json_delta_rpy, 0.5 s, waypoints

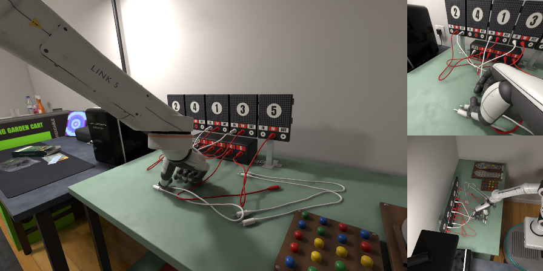R 610 23 785, -3 49 -87, 100 4 -1, 3, tips 26 49 154, 26 85 157, 9 61 105, -14 57 94, -31 56 85. Base. Camera 223 -402 1097, 77 58 -28, 59 -81 -6

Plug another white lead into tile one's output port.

{"arm": {"position": {"x": -15.9, "y": 8.6, "z": 4.2}, "rotation": {"roll": 1.2, "pitch": -1.3, "yaw": 3.5}, "grip": 0.08, "thumb": {"thumb_x": -11.8, "thumb_y": -7.8, "thumb_z": 3.2}, "index": {"index_x": -0.1, "index_y": -0.2, "index_z": 0.0}, "middle": {"middle_x": 0.4, "middle_y": -0.3, "middle_z": -0.2}, "ring": {"ring_x": 0.0, "ring_y": 0.0, "ring_z": 0.1}, "little": {"little_x": 0.2, "little_y": 0.1, "little_z": 0.0}}, "base": {"forward": -0.1, "left": 0.0, "turn_left": 0.0}}
